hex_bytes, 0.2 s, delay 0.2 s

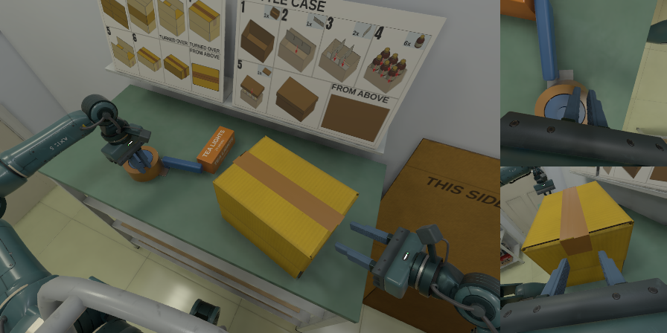R 198 514 179, -66 44 60, 68 1 74, 50. L -321 607 428, 17 98 -9, -48 0 -88, 13. Base. Camera 679, -1 82 57, 100 1 0

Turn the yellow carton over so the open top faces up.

7C47FE82381E8417F98AF95474A72B7E785085B8B5800800800
